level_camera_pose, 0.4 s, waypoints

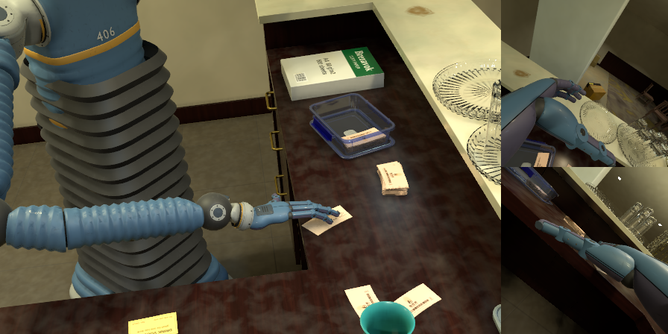R -2 1037 1227, 46 88 11, 88 -47 11, 92, tips 126 40 80, 33 136 131, 5 158 130, -6 136 129. L 204 498 1547, 57 34 -75, -76 -13 -64, 116, tips 15 27 139, 23 -111 142, 6 -111 142, -11 -111 137. Camera 1755, -6 55 83, 99 11 0
R499759557546588511588453511092t500500500i500500500m500500500r500500500 L551624637557534425424487436116t500500500i500500500m500500500r500500500

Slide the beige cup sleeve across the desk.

R493760570546588508588453504089i483493506m500499500r483493507
